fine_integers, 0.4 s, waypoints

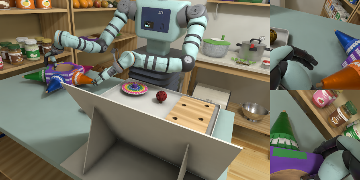R 532 -416 77, 0 0 -100, 13 -99 0, 34, tips 13 16 104, 18 63 105, 3 63 105. L 485 -118 76, -1 -84 -54, -94 -17 30, 56, tips 12 -5 104, 17 -74 105, 3 -73 105. Base. Camera 1159 483 470, -78 -43 -45, -50 86 6
53190,-41586,7702,-31342,-2072,33,3449,1315,1559,10402,1796,6267,10519,298,6268,10537,48474,-11813,7576,18120,-12792,6864,5596,1165,-484,10416,1697,-7355,10515,290,-7323,10515,0,0,0

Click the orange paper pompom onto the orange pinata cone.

53247,-41640,7667,-31345,-2024,35,1985,1676,2962,10130,1704,5265,10321,388,5766,10436,50634,-9136,8207,19347,-15572,5315,5892,1200,-321,10411,1777,-7465,10510,293,-7492,10508,-1,-14,-5
